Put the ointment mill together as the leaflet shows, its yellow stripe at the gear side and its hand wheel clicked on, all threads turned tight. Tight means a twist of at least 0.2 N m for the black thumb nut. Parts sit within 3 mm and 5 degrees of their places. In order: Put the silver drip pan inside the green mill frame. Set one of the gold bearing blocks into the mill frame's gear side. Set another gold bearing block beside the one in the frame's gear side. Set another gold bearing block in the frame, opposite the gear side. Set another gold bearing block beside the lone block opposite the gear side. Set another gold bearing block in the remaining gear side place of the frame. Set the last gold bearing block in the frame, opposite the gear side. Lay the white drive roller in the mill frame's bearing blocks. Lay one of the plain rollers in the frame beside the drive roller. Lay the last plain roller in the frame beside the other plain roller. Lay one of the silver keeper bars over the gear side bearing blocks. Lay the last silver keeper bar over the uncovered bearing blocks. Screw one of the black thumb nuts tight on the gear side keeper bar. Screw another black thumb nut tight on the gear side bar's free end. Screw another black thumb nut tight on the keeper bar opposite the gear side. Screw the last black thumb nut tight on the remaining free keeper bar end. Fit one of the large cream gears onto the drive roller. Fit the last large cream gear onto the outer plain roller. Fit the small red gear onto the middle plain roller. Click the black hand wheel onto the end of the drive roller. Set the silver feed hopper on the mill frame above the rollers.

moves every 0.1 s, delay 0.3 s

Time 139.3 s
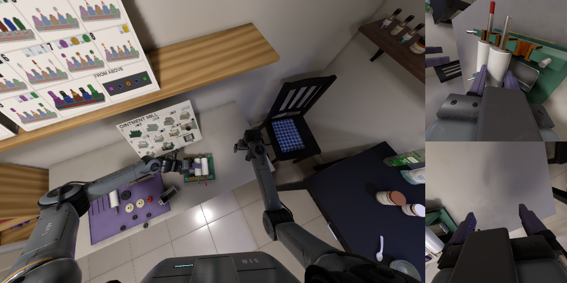C568 R544711317500600500600500506094e557652227 L475719292571570508431572492039e385620245

hold
hold
hold
hold
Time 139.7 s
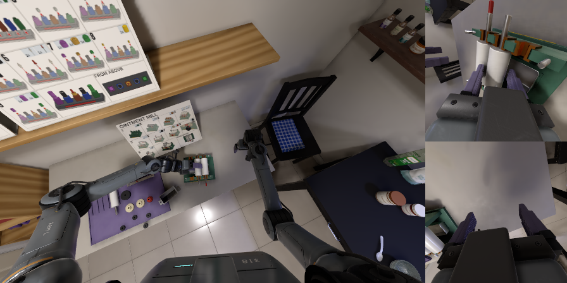C568 R544711317500600500600500506094e557652227 L475719292572569508431572492052e386621245

L500494500
L500485500
L498473500501499501500
L498466500501498503500
L494470500503494509500
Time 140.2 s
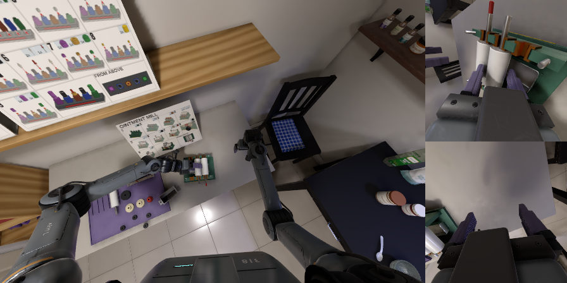C568 R544711317500600500600500506094e557652227 L475718292572569508431572492052e385620245

L486480499505489516500
L478488496505485524500
L474492496505482529500
L475493497504483528500e506497512
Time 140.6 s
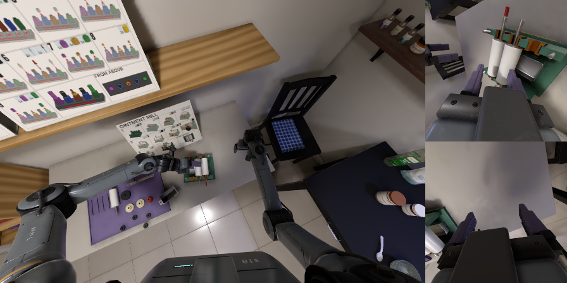C568 R544711317500600500600500506094e557652227 L473706293566574513426567491052e378614243

L479494496502486523500
L485496498501490516500
L491499498500494510500
L495500499500497505500
